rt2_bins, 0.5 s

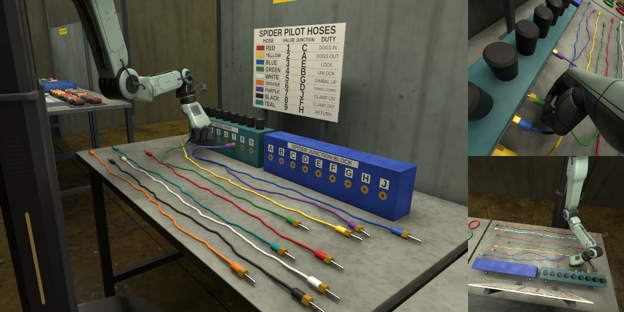R 470 277 53, 7 37 -93, 24 -91 -34, 0, tips 20 51 129, 24 69 130, 8 52 84, -13 49 75. Base. Camera 62 -1089 415, 36 89 -29, 93 -38 0

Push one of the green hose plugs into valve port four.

0 135 130 128 127 128 127 255 128 128 128 128 128 128 128 128 123 128 129 124 128 128 128
